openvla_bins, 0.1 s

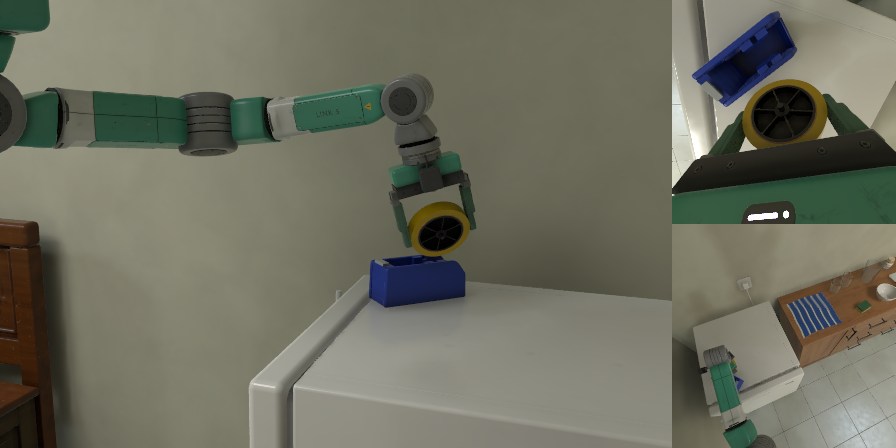R 170 11 1124, 25 94 23, 96 -27 2, 99. Base. Camera 370, 1 -98 -20

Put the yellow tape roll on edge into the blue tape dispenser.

128 127 139 115 123 127 206 128 128 128
